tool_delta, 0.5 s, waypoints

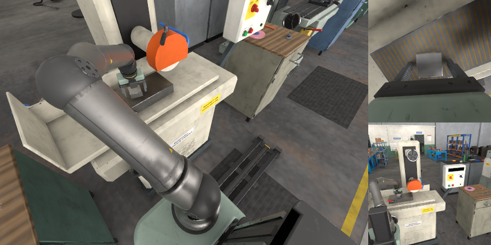R -247 537 611, -8 98 19, 92 0 39, 90. Base. Camera 616, 0 79 61, 100 0 0

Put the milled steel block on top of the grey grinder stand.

R500500499500500500455
